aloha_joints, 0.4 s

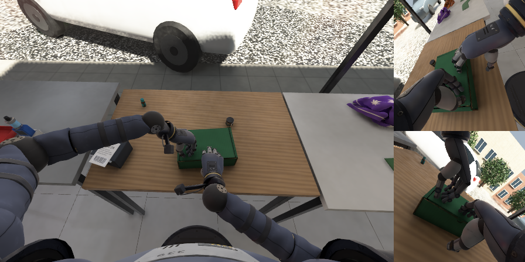R joints 0 18 -55 116 -39 -71 63, 401 -38 77, 34 0 -94, 94 -1 34, 80, tips 15 -1 125, 21 94 126, 4 94 125, -13 96 122, -27 95 107. L joints 56 36 -84 99 71 -50 -4, 440 42 95, -16 3 -99, -39 91 9, 8, tips 15 -35 124, 21 -59 126, 4 -57 125, -13 -59 122, -27 -61 109. Torso joints 805. Base. Head 0 54. Camera 110 -1 707, 59 0 -81, 0 -100 0
[0.979, 0.629, -1.464, 1.730, 1.237, -0.867, -0.073, 0.08, 0.015, -0.035, 0.124, 0.021, -0.059, 0.126, 0.004, -0.057, 0.125, -0.013, -0.059, 0.122, -0.027, -0.061, 0.109, -0.005, 0.315, -0.963, 2.020, -0.674, -1.244, 1.096, 0.83, 0.015, -0.001, 0.125, 0.021, 0.094, 0.126, 0.004, 0.094, 0.125, -0.013, 0.096, 0.122, -0.027, 0.095, 0.107, 0.805, 0.000, 0.000, 0.000, 0.001, 0.950]

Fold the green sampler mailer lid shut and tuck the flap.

[0.979, 0.621, -1.474, 1.705, 1.259, -0.896, -0.088, 0.24, 0.016, -0.036, 0.124, 0.022, -0.064, 0.127, 0.003, -0.082, 0.132, -0.013, -0.059, 0.122, -0.027, -0.061, 0.109, 0.021, 0.306, -0.935, 2.011, -0.545, -1.280, 1.036, 0.68, 0.015, -0.001, 0.125, 0.021, 0.094, 0.126, 0.005, 0.082, 0.128, -0.013, 0.096, 0.122, -0.028, 0.096, 0.106, 0.802, 0.000, 0.000, 0.000, 0.000, 0.948]
